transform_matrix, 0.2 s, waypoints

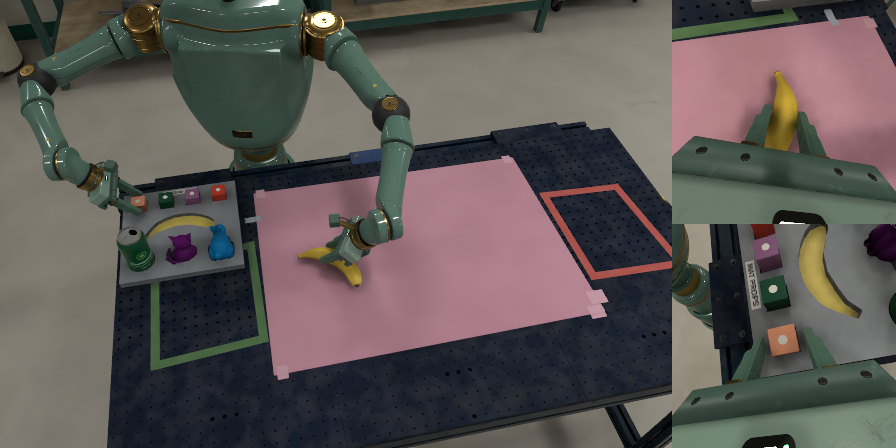R 442 -227 36, -17 59 -79, 96 27 0, 53. L 561 295 32, -15 -63 -76, -97 23 0, 35. Base. Camera 1405 399 1170, -63 -6 -77, -9 100 -1
right matrix: -0.216 0.962 -0.169 0.442 0.759 0.275 0.590 -0.227 0.614 -0.001 -0.789 0.036; gripper: 0.053
left matrix: -0.175 -0.973 -0.150 0.561 -0.744 0.230 -0.628 0.295 0.645 0.002 -0.764 0.032; gripper: 0.035
base: 0.000 0.000 0.000

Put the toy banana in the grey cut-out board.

right matrix: -0.217 0.962 -0.169 0.443 0.759 0.274 0.591 -0.232 0.614 0.000 -0.789 0.050
left matrix: -0.171 -0.974 -0.147 0.561 -0.744 0.226 -0.628 0.294 0.645 0.002 -0.764 0.043; gripper: 0.021
